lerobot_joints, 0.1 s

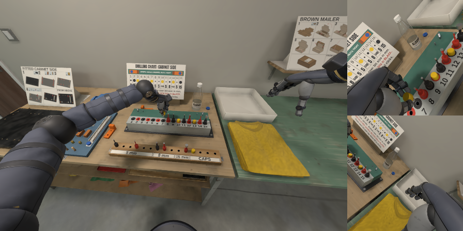R joints 1 113 13 108 108 -59 13, 480 -400 337, 0 0 -100, 98 17 0, 96, tips 15 -12 123, 21 106 124, 4 106 125, -13 107 122, -28 104 102. L joints 80 26 -77 82 62 -64 30, 653 54 150, 0 0 -100, -89 46 0, 13, tips 15 -33 124, 21 -61 125, 4 -61 125, -12 -55 122, -28 -57 109. Torso joints 662. Base. Camera 134 0 581, 75 0 -66, -1 -100 0
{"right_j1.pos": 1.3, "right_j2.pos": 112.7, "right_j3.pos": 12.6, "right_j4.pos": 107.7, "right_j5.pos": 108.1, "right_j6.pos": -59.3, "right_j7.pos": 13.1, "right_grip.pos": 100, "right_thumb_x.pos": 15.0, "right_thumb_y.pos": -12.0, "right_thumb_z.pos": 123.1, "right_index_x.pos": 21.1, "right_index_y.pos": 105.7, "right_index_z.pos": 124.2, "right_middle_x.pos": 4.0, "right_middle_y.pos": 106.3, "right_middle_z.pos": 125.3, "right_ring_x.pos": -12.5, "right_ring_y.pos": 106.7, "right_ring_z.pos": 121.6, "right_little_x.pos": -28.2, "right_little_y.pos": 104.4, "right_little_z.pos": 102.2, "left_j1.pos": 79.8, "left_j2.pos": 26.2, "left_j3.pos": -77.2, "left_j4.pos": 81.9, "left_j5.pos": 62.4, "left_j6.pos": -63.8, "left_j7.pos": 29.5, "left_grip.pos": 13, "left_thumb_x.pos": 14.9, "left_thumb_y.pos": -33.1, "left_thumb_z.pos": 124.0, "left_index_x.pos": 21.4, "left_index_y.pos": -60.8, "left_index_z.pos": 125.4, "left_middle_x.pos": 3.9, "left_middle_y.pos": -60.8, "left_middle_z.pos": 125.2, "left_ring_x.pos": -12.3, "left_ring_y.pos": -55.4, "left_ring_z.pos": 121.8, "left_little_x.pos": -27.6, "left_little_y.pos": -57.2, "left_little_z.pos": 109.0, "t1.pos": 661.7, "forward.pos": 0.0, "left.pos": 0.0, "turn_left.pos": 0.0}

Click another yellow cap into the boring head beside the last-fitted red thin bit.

{"right_j1.pos": 1.5, "right_j2.pos": 112.6, "right_j3.pos": 12.5, "right_j4.pos": 107.8, "right_j5.pos": 108.1, "right_j6.pos": -59.4, "right_j7.pos": 13.1, "right_grip.pos": 100, "right_thumb_x.pos": 14.9, "right_thumb_y.pos": -12.0, "right_thumb_z.pos": 123.1, "right_index_x.pos": 21.1, "right_index_y.pos": 105.6, "right_index_z.pos": 124.3, "right_middle_x.pos": 3.9, "right_middle_y.pos": 106.3, "right_middle_z.pos": 125.3, "right_ring_x.pos": -12.6, "right_ring_y.pos": 106.7, "right_ring_z.pos": 121.6, "right_little_x.pos": -28.2, "right_little_y.pos": 104.3, "right_little_z.pos": 102.2, "left_j1.pos": 77.2, "left_j2.pos": 26.6, "left_j3.pos": -77.6, "left_j4.pos": 80.5, "left_j5.pos": 60.7, "left_j6.pos": -61.0, "left_j7.pos": 28.5, "left_grip.pos": 0, "left_thumb_x.pos": 17.0, "left_thumb_y.pos": -53.0, "left_thumb_z.pos": 117.1, "left_index_x.pos": 20.7, "left_index_y.pos": -47.1, "left_index_z.pos": 120.7, "left_middle_x.pos": 3.9, "left_middle_y.pos": -55.0, "left_middle_z.pos": 122.3, "left_ring_x.pos": -12.3, "left_ring_y.pos": -55.5, "left_ring_z.pos": 121.8, "left_little_x.pos": -27.5, "left_little_y.pos": -57.8, "left_little_z.pos": 109.0, "t1.pos": 661.7, "forward.pos": 0.1, "left.pos": 0.0, "turn_left.pos": 0.0}
